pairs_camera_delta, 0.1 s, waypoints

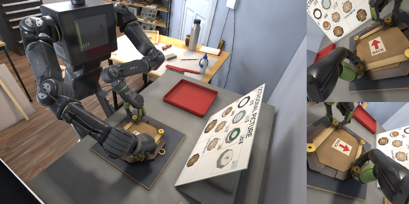R -45 198 669, -4 76 65, 63 -48 61, 16, tips 15 31 124, 24 62 125, 6 62 125, -10 43 56, -22 42 51. L -87 69 820, -4 78 63, -95 -22 22, 16, tips 15 -31 124, 24 -62 125, 6 -62 125, -10 -43 56, -22 -42 51. Base. Camera 632, 4 -77 -64

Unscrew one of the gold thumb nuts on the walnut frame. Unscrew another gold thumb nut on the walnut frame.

R: position x=+0 y=+0 z=+1 rotation rx=-0.3 ry=-1.1 rz=-0.5 grip=-14 thumb thumb_x=+0 thumb_y=+16 thumb_z=-5 index index_x=-2 index_y=-10 index_z=-3 middle middle_x=+0 middle_y=-8 middle_z=-4 ring ring_x=+0 ring_y=+0 ring_z=+0 little little_x=+1 little_y=-1 little_z=+0 | L: position x=+1 y=+0 z=-1 rotation rx=+0.3 ry=-0.6 rz=-0.9 grip=-15 thumb thumb_x=+3 thumb_y=-15 thumb_z=-5 index index_x=-2 index_y=+8 index_z=-3 middle middle_x=+0 middle_y=+6 middle_z=-3 ring ring_x=+0 ring_y=+0 ring_z=+0 little little_x=+1 little_y=+1 little_z=+0 | base forward=+0 left=+0 turn_left=+0.0
